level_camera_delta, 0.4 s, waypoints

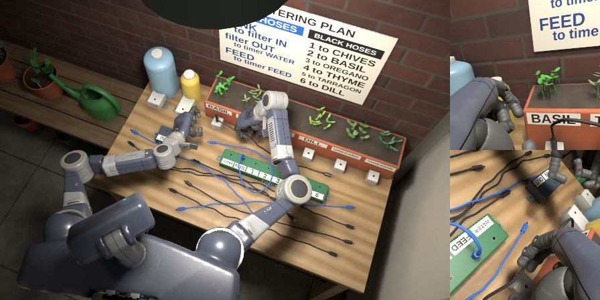R 76 1378 709, 21 98 -3, -96 21 16, 36, tips 15 23 124, 23 74 125, 6 74 126, -10 40 66, -21 39 60. L -111 1356 748, 53 74 41, 10 42 -90, 18, tips 17 -24 106, 17 -70 107, 6 -44 74, -10 -40 66, -22 -39 60. Base. Camera 2372, -1 91 42, 100 2 0

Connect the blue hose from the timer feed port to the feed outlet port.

R540477488500500500496t500500500i500497500m500495499r500500500l500500500 L500500500500500500501t500500500i500500500m500500500r500499500l500500501 B500500500
